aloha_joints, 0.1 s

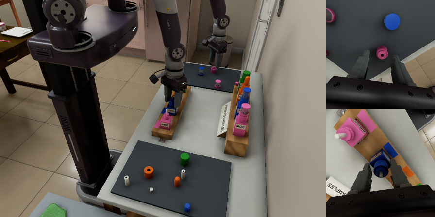R joints -27 25 68 74 -1 14 -31, 349 -43 79, 0 -1 -100, -86 51 0, 42. L joints 25 72 -1 86 0 22 15, 470 377 60, 0 0 -100, -64 77 0, 49. Torso joints 891. Base. Camera 524 -780 646, -22 75 -62, 96 29 1
[0.430, 1.263, -0.019, 1.505, 0.001, 0.388, 0.266, 0.52, -0.471, 0.437, 1.181, 1.283, -0.022, 0.244, -0.546, 0.45, 0.891, 0.000, 0.000, 0.000]

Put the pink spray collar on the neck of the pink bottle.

[0.430, 1.277, -0.032, 1.507, 0.001, 0.386, 0.266, 0.52, -0.472, 0.434, 1.201, 1.263, -0.031, 0.245, -1.025, 0.45, 0.893, 0.000, 0.000, 0.000]
